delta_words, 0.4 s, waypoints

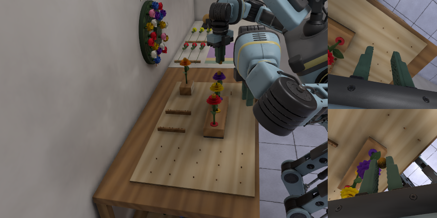R 197 519 1209, 0 100 1, 83 0 55, 14. L 223 503 826, 0 100 1, 9 1 -100, 32. Base. Camera 1545, -5 53 85, 99 10 0

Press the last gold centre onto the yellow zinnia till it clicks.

R left 21 up 7 near 108 ccw 8 close 14 L right 12 near 18 tipaway 0 B500500500
